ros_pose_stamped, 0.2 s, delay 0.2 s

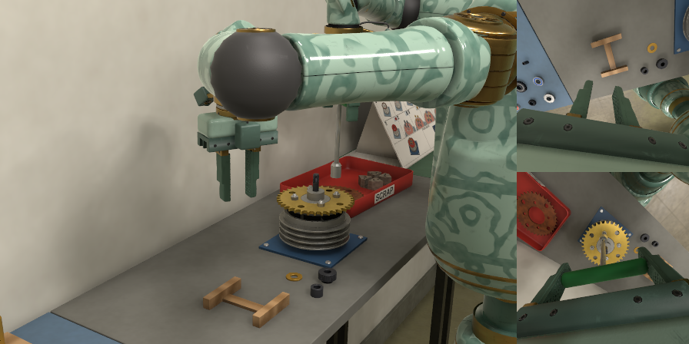R 360 -27 1118, 1 0 -100, -77 63 -1, 104. L 359 305 1053, 0 0 -100, -50 -87 0, 32. Base. Camera -196 1081 1402, 53 -79 -32, -83 -56 0
right_pose: {position: {x: 0.3599, y: -0.0265, z: 1.1178}, orientation: {x: -0.428, y: 0.904, z: -0.001, w: 0.004}}
right_gripper: {position: 0.1035}
left_pose: {position: {x: 0.3587, y: 0.3050, z: 1.0525}, orientation: {x: -0.966, y: 0.260, z: 0.000, w: 0.001}}
left_gripper: {position: 0.0319}
base: {forward: 0.0000, left: 0.0000, turn_left: 0.000}

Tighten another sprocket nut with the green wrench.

right_pose: {position: {x: 0.3583, y: -0.0273, z: 1.0987}, orientation: {x: -0.448, y: 0.894, z: -0.001, w: 0.005}}
right_gripper: {position: 0.0935}
left_pose: {position: {x: 0.3588, y: 0.3053, z: 1.0525}, orientation: {x: -0.966, y: 0.260, z: 0.000, w: 0.001}}
